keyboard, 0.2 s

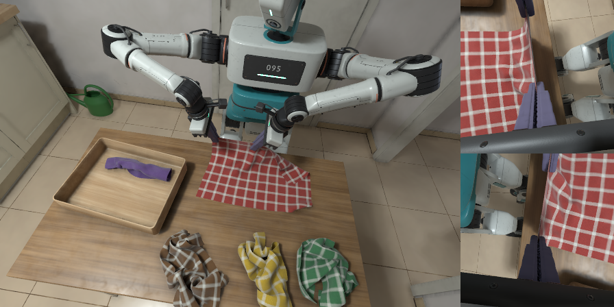R -17 683 574, 30 94 16, -16 21 -96, 2. L 132 691 549, -32 93 18, 16 -14 98, 2. Base. Camera 800, 5 80 59, 100 -6 0

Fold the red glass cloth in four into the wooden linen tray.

R> x1 L> d1 z3
